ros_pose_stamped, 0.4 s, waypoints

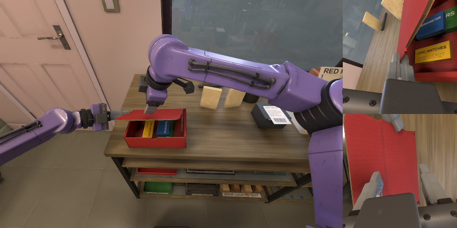R 499 78 1017, 33 34 -88, 92 8 38, 64. L 534 184 920, 48 -82 -32, -59 -3 -81, 3. Base. Head 0 46. Camera 130 2 1337, 70 0 -72, 0 -100 0
right_pose: {position: {x: 0.4990, y: 0.0776, z: 1.0169}, orientation: {x: 0.634, y: 0.734, z: 0.244, w: 0.018}}
right_gripper: {position: 0.0636}
left_pose: {position: {x: 0.5342, y: 0.1842, z: 0.9200}, orientation: {x: 0.418, y: -0.698, z: 0.582, w: 0.006}}
left_gripper: {position: 0.0026}
base: {forward: 0.0000, left: 0.0000, turn_left: 0.000}
head: {pan: 0.001, tilt: 0.802}

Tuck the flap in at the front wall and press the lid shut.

right_pose: {position: {x: 0.4768, y: 0.0959, z: 0.9817}, orientation: {x: 0.653, y: 0.726, z: 0.212, w: 0.025}}
left_pose: {position: {x: 0.5344, y: 0.1828, z: 0.9180}, orientation: {x: 0.421, y: -0.695, z: 0.583, w: 0.013}}
left_gripper: {position: 0.0000}
head: {pan: 0.003, tilt: 0.802}
